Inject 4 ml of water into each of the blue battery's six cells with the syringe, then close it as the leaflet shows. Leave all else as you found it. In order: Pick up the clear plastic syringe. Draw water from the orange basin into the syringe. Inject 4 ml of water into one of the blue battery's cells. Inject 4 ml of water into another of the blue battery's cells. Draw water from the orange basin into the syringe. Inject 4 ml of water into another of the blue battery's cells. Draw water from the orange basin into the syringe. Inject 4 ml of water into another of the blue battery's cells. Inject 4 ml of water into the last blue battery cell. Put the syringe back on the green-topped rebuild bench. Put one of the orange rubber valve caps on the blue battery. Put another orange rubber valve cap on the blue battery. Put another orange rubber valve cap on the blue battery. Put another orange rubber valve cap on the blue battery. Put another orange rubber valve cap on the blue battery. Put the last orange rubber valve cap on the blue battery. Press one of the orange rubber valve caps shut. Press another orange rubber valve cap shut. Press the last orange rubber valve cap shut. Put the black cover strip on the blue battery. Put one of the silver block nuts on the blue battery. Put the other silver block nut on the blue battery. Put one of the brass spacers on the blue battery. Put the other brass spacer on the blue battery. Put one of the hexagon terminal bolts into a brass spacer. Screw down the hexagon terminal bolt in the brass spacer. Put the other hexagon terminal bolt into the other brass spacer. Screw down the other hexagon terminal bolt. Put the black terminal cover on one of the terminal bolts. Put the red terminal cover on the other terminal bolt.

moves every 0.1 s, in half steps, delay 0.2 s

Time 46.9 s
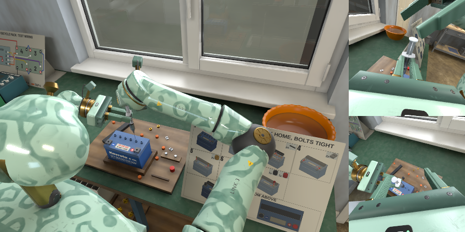C543 R460620404480564574596499527089e535609337 L453640401595527486486500401015e335636381

R505502503 L500504498
R505506503498502502500 L500506498
R505508503 L500506498
R502508502500500500500 L500506498
R502510502 L500508500
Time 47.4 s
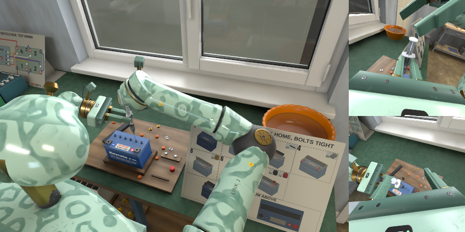C543 R461621405480564574597501526089e535611337 L453641401595526486486500401015e334637381

R502510500 L500508500
R502510500 L500506498
R502510502 L500506498
R502508502 L500506498
R502508500
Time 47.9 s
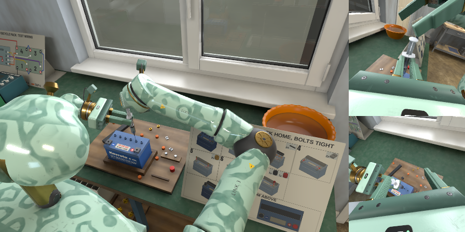C543 R462624405480564574597501526089e536613337 L453643401595526486486500401015e334638380

R500508498
R500508498
R500510500 L500500500
R500510500
R500510498
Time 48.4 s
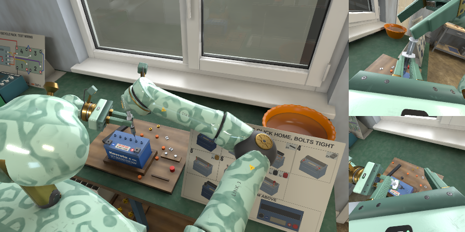C543 R462626406480564574597501526089e536614336 L453644401595527486486500401015e334638380

R500510498
R500510498e503494497
R500510498e505488497
R500510498e503492497
R500510500
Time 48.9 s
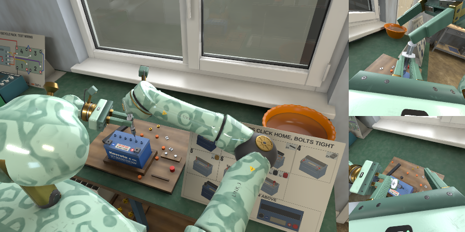C543 R462629406480564574597501526089e537614336 L453644401595527486486500401015e334638380

R500508498
R500510498 L500498498
R500510500
R500508500
hold
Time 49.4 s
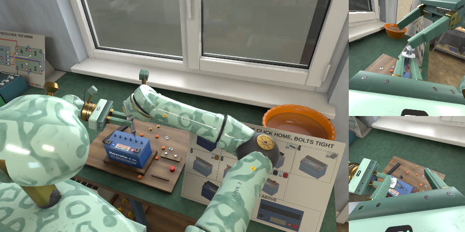C543 R462632406480564574597501526089e538615336 L453644401595527486486500401015e334638380

R500502498
hold
R500498498500500500500 L500498498500500500500
R500498500
hold
hold
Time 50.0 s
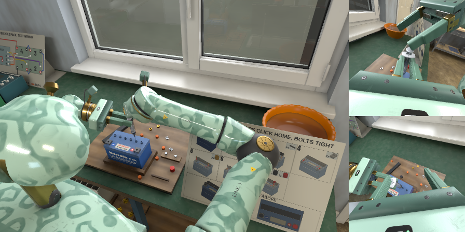C543 R462632406479564574597501526089e538615336 L453644401595527486486500401015e334638380

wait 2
R500492498500500498500 L500494500
R500484498 L500488500
R498470498 L500478498
R500458500 L500468498
R505450505 L505464505
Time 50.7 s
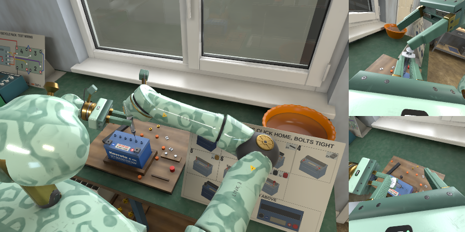C543 R462630406480564574597501526089e537613336 L453642401595527486486500401015e334637381

R511450512498500500492 L515464513
R521462522496502499500 L532472528
R534474534493502497489 L546484545
R544486546491502498500 L560496561
R552496554491504498488 L570502569
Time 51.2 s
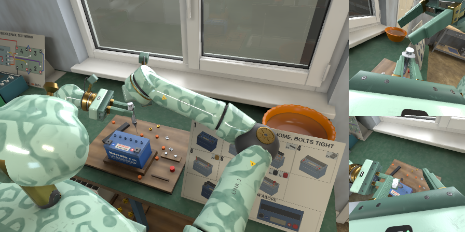C543 R465619410481566572597500525070e536606336 L458634406595527486485500401015e343636387

R557500557491504496500 L575504574500496498500
R557500557489502496489 L577506576
R555500556489502496500 L577506576
R554500554491504496492 L575506574
R549500549493504495500 L565506566
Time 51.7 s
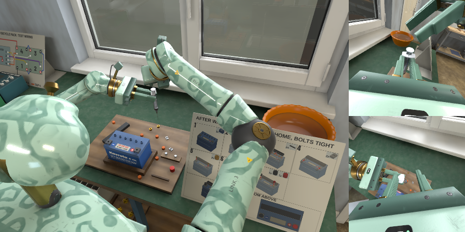C543 R480618425484574565597500523047e532604338 L478635425596526486486499401015e369637396

R541500540493504497497 L555504556502496500500
R527500529495502497500 L539502539
R516498517498502498500 L525502523
R508498507 L511500512
hold
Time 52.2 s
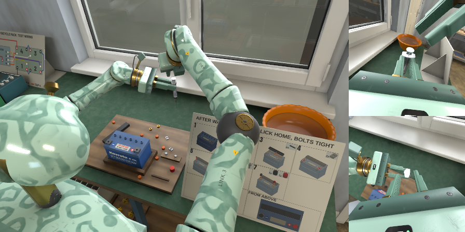C543 R491618436487579560598500521036e525601341 L493637440596526487487500401015e389633397

hold
hold
B501499499
B502497495
B504494489
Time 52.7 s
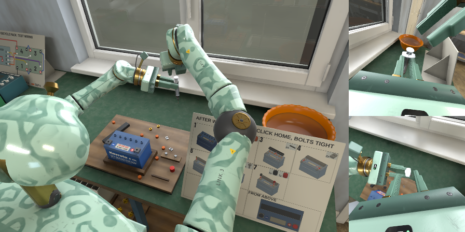C543 R492618437488579560598500520036e525601341 L494637441596526488487500401015e390633398

B507491483
B510489478
B511486473
R500498500 B513483469
B514482465
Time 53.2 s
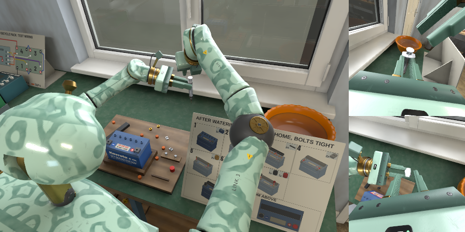C543 R510619434492579561599499513036e536601335 L512637438595526481480500402015e406633401

B515481463
B516480462
B516479461
B515479461
B515480463
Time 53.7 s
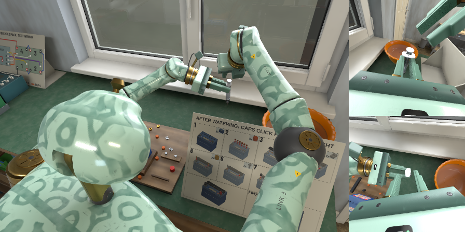C543 R545618423501579561600500499036e557601322 L548637426591526468467500406015e438633405

L497498499 B515481465
B513483468
B511485472
B510487476
B508490481
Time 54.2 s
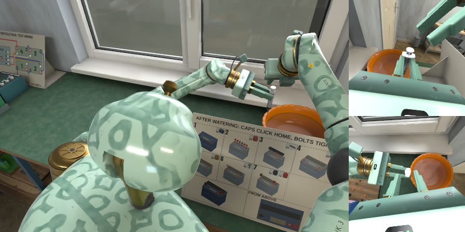C543 R576618409509579561599500486036e575601307 L580637412586526456455500411015e467633405

B505494487
B503497494
hold
hold
hold
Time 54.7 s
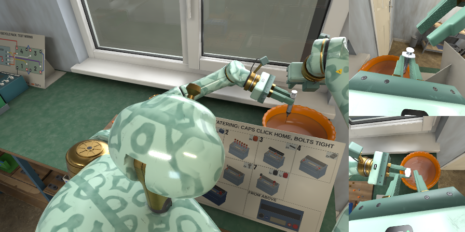C543 R585618403511579561598500482036e580601302 L589637406584526453451500413015e477633404

hold
R499508498 L499506498
R499520498 L501518497
R502538496 L502534496
R501552494 L502546496
R502560496 L502552496
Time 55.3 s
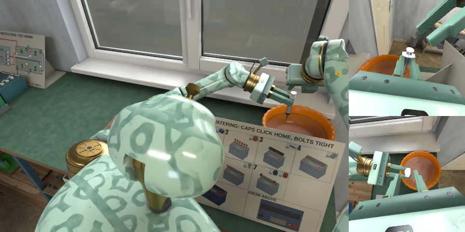C543 R585621403511579561598499482036e582604301 L589640406584526453451500413015e477635404

R502562496 L502554496500502500500
R501560494 L502552496
R503556493501502502500 L502548496
R502542496 L501536497
R499526498 L500522500
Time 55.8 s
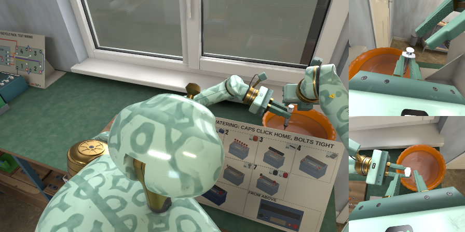C543 R586638402511579561598500482036e586614298 L590654405584526452450500413015e478642401

R499512498 L499510498
hold
hold
R499498498
hold
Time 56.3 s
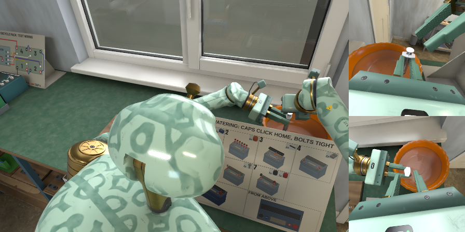C543 R587643402511579561598500481036e586616298 L590659405584526452450500413015e479644400

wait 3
R500504507
R502510518499500498500
R503516527
R503520527
R501518516500500500500
R500514507
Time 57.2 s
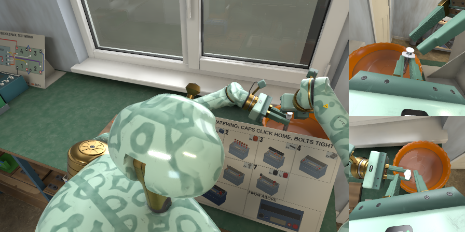C543 R588647407512579560598500481036e582618302 L590659405584526452450500413015e479644400

hold
hold
hold
R501498497500500500464
hold
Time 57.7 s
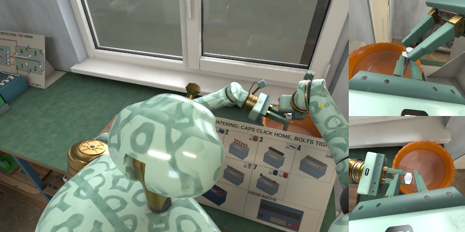C543 R588649408512579560598500481036e582619303 L590659405584526452450500413015e479644400

hold
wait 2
R497496499
R497492499
R499488498
R499486498
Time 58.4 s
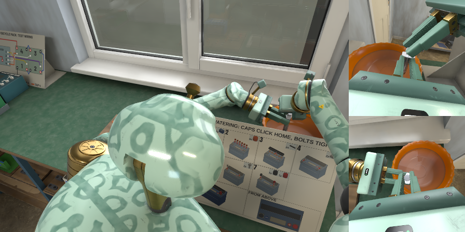C543 R588649408512579560598500481016e582618303 L590659405584526452450500413015e479644400

R499484498
R499484498
R499484498
R499484498
R499482498
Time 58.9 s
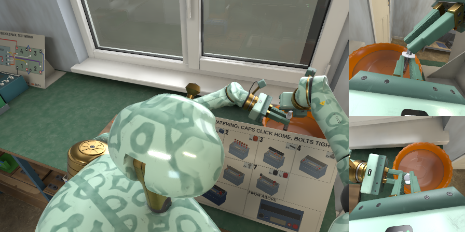C543 R588646408512579560598500482016e581616304 L590659405584526452450500413015e479644400

R499482498
R499484498
R499486498
R500486500
R499484498
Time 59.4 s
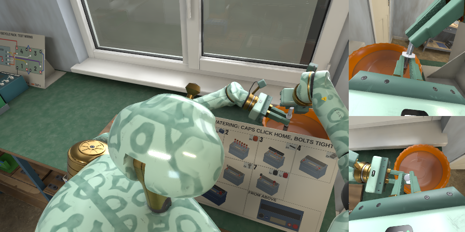C543 R588642408512579560598500482016e581614304 L590659405584526452450500413015e479644400

R499484498
R499484498
R500484500
R500484500
R499488498
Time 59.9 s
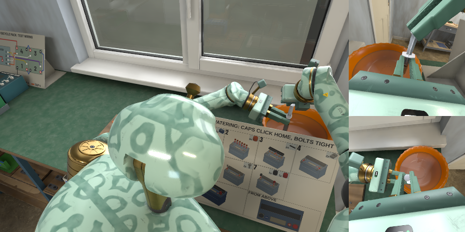C543 R588639408511579560598500482016e580612304 L590659405584526452450500413015e479643400

R499490498
hold
hold
hold
R500498500500500500520
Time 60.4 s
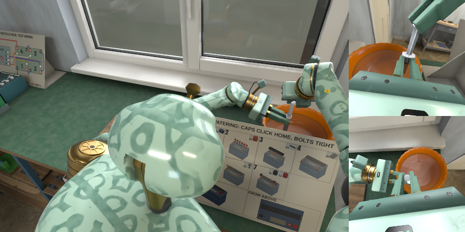C543 R588637408511579560598500482016e580611305 L590659405584526452450500413015e479644400

hold
hold
R499500498
R499498498
R498490497 L500490500
R498478494 L500480500
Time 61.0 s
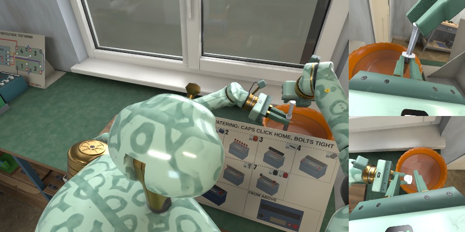C543 R588637408511579560598500482036e580611305 L590659405584526452450500413015e479644400

R499460491 L499466498
R498444489 L498454497
R494434487 L499444498
R496430486 L499442498
R497432488 L499442498
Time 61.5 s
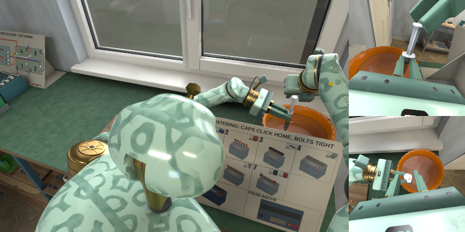C543 R588627406511579560598500482036e579604304 L590651405584526452450500413015e478639402

R497438488 L499450498
R498454489 L499462498
R498472494 L499476498
R498486497 L499488498
hold
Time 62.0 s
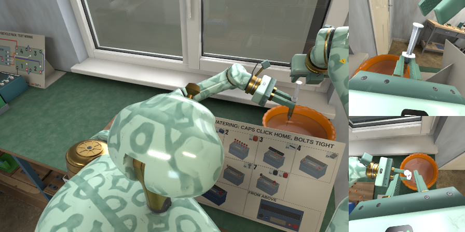C543 R587612404511579560598500482036e577596303 L590638405584526452450500413015e478634404

hold
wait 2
B500500501
B496505509
B489512523
B482520539
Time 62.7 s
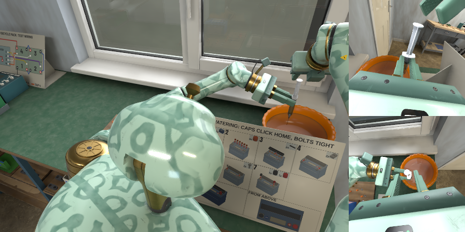C543 R585611405510579560599500483036e575595305 L589638406584527453451500413015e475633404

B475526553
B470530561
B468533566
B469533565
B472530560
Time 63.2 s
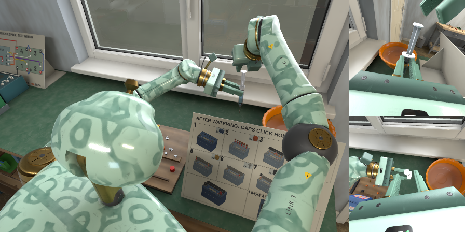C543 R536611426498579561600500503036e547595327 L539638429592526471470500405015e429633404

B476525550
B483519537
B491511521
R506500501
hold
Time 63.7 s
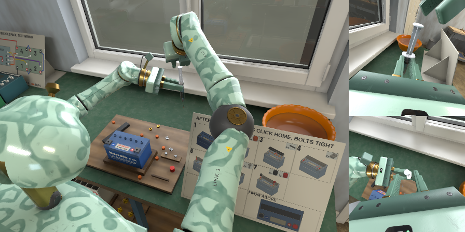C543 R492611437489579560598499519036e521595340 L495637439596526486486500401015e392633397

hold
hold
hold
hold
hold
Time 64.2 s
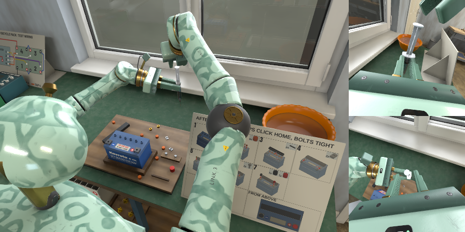C543 R493611437488579560598500519036e521595340 L495638439596526486486500401015e392633397

hold
hold
R492496492502500500503 L490498492
R482494483502500502510 L478496482
R467492472504498501500 L461494470
R455490461507496503511 L444492457
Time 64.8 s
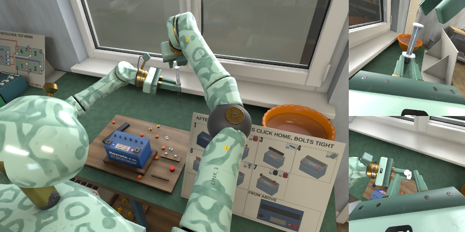C543 R492611436488579560598500519047e522595339 L494638438596526487486500401015e388635397

R442486449509496502500 L428490444
R432484441511496502511 L419490436
R429484438511496504500 L412490433
R430484440509496504510 L412490433
R430484440509496504500 L414490433
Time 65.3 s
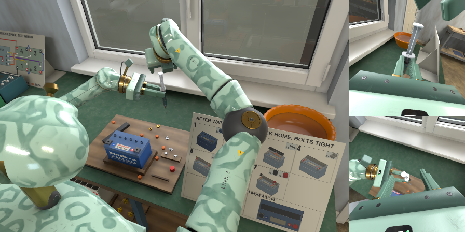C543 R476607422485572567597500522068e530596335 L474635423596526488487500401015e361638394

R430484440511496504509 L414490435
R437488444509496502500 L421494439500500500500
R444496451507496503503 L433498447
R457508464505496503500 L450506460
R472520475504498501500 L467514472
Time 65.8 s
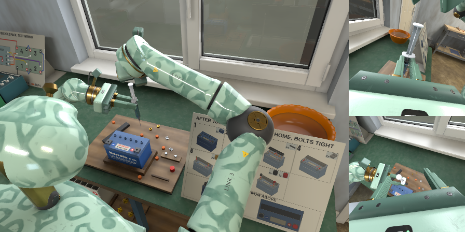C543 R460604408481566573597500525090e530593335 L454634408596526488488501401015e336636382

R487526488 L483518487
R495526495 L493518495
R500520498 L498514498
R500514498 L500510498
hold
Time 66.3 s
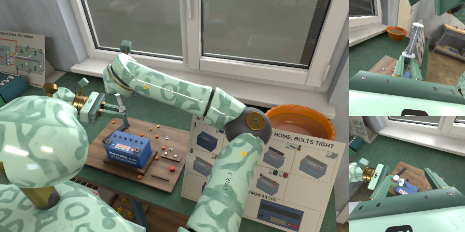C543 R454610403480564574597500526090e530596336 L447638404596526487487500401015e331637378

hold
hold
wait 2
R500500500
R501502504 L500500500
R501504506 L500502500
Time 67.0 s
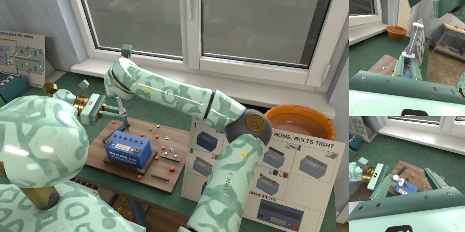C543 R454611403480564574597500526090e530597336 L447639404596526487487500401015e331637378

R501506506 L500504500
R501506506500498500500
R502506508 L500502498
R504508507 L500504498
R503508505 L500504498
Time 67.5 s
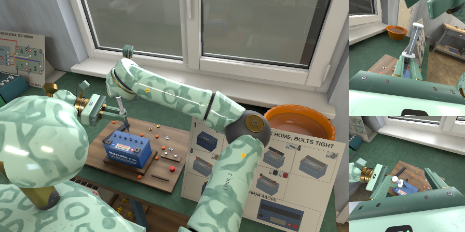C543 R455613406479564574596500527090e530598336 L447640404596526487487500401015e331637378

R501506506 L500504500
R501508504 L500506500
R502510502 L500506498
R502510502 L500506498
R502508502 L500506498
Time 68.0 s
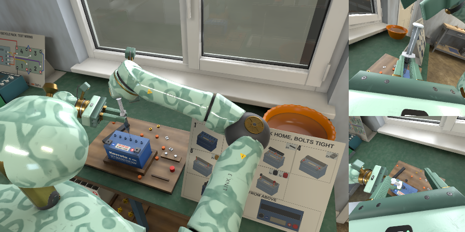C543 R456616407479564574596500527090e530600337 L447642404596526487487500401015e331638377

R502508502 L500508500
R502510502 L500508500
R502510500 L500506498
R502510500 L500502498
R500510498
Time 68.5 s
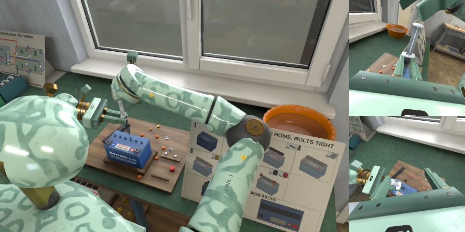C543 R456619408479564574596500527090e531602337 L447644404596526487487500401015e331639377

R500510498 L500500500
R500508498
R500510500
R500510500
R500510498
